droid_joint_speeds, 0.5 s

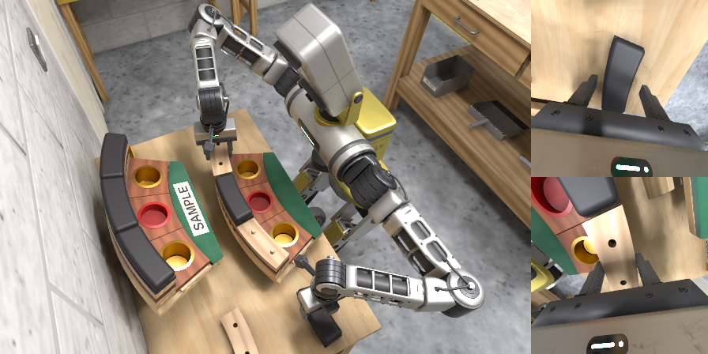R joints 130 36 -108 117 -58 82 0, 341 -108 156, 0 0 -100, 96 -27 0, 54. L joints 128 101 -118 132 -88 101 -58, 274 380 52, 0 -1 -100, -100 1 0, 74. Torso joints 280. Base. Camera 527 607 1052, -25 -53 -81, -90 43 0

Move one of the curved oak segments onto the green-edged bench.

[0.04, 0.43, -0.04, -0.02, -0.08, 0.25, -0.56, 0.61, 0.16, -0.60, 0.37, -0.08, 0.65, 0.15, 0.54, 0.32, 0.001, 0.000, 0.000, 0.000]
